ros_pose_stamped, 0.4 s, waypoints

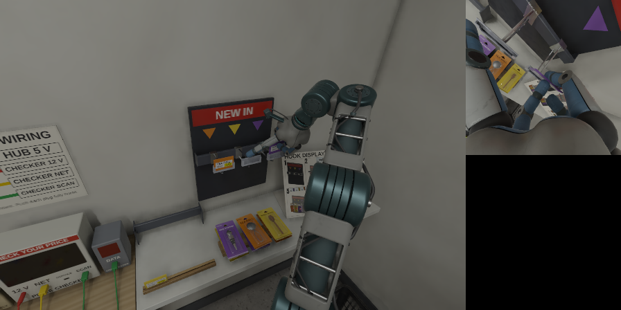R 676 4 389, 56 18 -81, 40 -91 8, 128, tips 0 -126 136, 16 0 161, 0 21 125, 4 0 147. Base. Camera 30 165 728, 87 1 -50, 1 -100 0
pose: {position: {x: 0.6758, y: 0.0045, z: 0.3890}, orientation: {x: -0.927, y: -0.208, z: -0.309, w: 0.029}}
gripper: {position: 0.1281}
thumb: {thumb_x: 0.0000, thumb_y: -0.1263, thumb_z: 0.1357}
index: {index_x: 0.0159, index_y: 0.0000, index_z: 0.1613}
middle: {middle_x: 0.0000, middle_y: 0.0208, middle_z: 0.1245}
ring: {ring_x: 0.0040, ring_y: 0.0000, ring_z: 0.1465}
base: {forward: 0.0000, left: 0.0000, turn_left: 0.000}

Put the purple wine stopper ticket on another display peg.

pose: {position: {x: 0.6759, y: 0.0060, z: 0.3822}, orientation: {x: -0.932, y: -0.201, z: -0.298, w: 0.046}}
gripper: {position: 0.1276}
thumb: {thumb_x: 0.0000, thumb_y: -0.1257, thumb_z: 0.1352}
index: {index_x: 0.0073, index_y: 0.0000, index_z: 0.1572}
middle: {middle_x: 0.0000, middle_y: 0.0208, middle_z: 0.1246}
ring: {ring_x: 0.0065, ring_y: 0.0000, ring_z: 0.1450}
base: {forward: 0.0002, left: 0.0000, turn_left: 0.000}
